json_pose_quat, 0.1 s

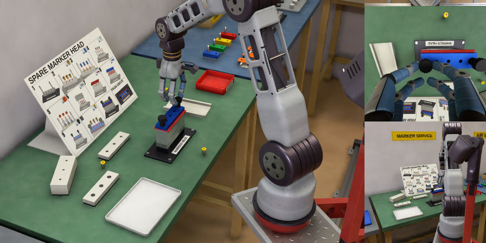R 420 -493 144, 0 1 -100, 74 67 1, 23, tips 18 -18 146, 18 21 146, -18 11 143, -18 -10 143. Base. Camera 1003 909 1078, -33 -76 -56, -91 41 0
{"arm": {"position": [0.420, -0.493, 0.144], "rotation": [0.002, -0.404, -0.915, -0.005], "gripper": 0.023, "thumb": [0.018, -0.018, 0.146], "index": [0.018, 0.021, 0.146], "middle": [-0.018, 0.011, 0.143], "ring": [-0.018, -0.010, 0.143]}, "base": [0.000, 0.000, 0.000]}

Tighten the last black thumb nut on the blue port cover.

{"arm": {"position": [0.413, -0.497, 0.144], "rotation": [0.005, -0.634, -0.773, -0.001], "gripper": 0.008, "thumb": [0.018, -0.010, 0.144], "index": [0.018, 0.011, 0.143], "middle": [-0.018, 0.010, 0.143]}}
